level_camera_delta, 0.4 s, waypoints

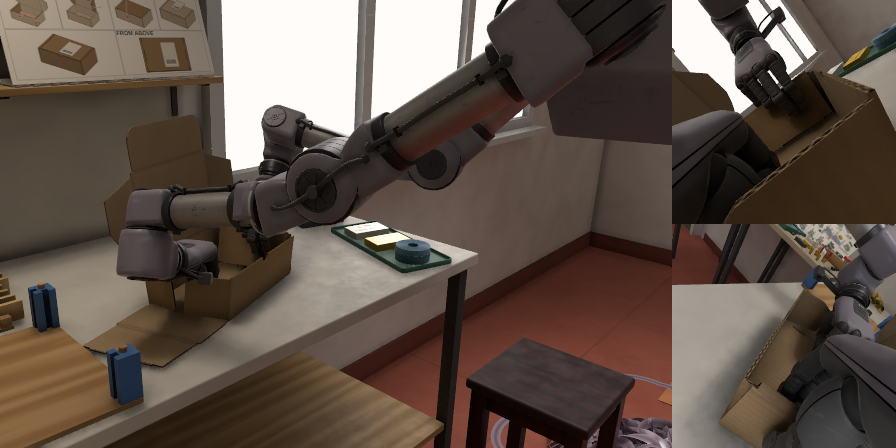R -121 423 1148, 1 100 -1, -37 -1 -93, 18, tips 15 29 125, 22 62 125, 5 62 125, -12 47 65, -28 39 53. L -211 459 1026, 11 89 43, -22 45 -87, 0, tips 21 -44 80, 21 -49 125, 5 -43 74, -11 -40 66, -27 -37 60. Base. Camera 472, 1 31 95, 100 -3 0

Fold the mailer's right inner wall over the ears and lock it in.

R503500504498502501482t502515496i499494499m500494498r500498496l500501499 L505517489497500501500t500500500i498531482r500500500l500500501 B500500500
